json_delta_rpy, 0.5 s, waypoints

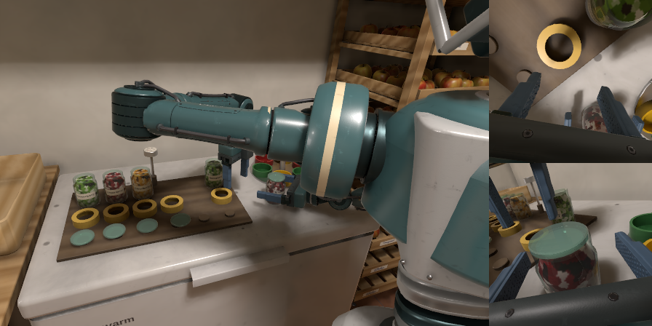R 340 364 48, 11 99 -10, 99 -11 0, 108. L 288 450 81, 1 0 -100, 96 -27 1, 73. Base. Camera -413 219 506, 85 25 -45, 31 -95 5

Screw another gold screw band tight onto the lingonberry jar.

{"right": {"position": {"x": -0.3, "y": -0.4, "z": 0.3}, "rotation": {"roll": -0.2, "pitch": 0.0, "yaw": -0.1}}, "left": {"position": {"x": -15.3, "y": 36.6, "z": -25.4}, "rotation": {"roll": 0.0, "pitch": 0.1, "yaw": 10.1}}, "base": {"forward": -0.6, "left": 0.0, "turn_left": 0.0}}
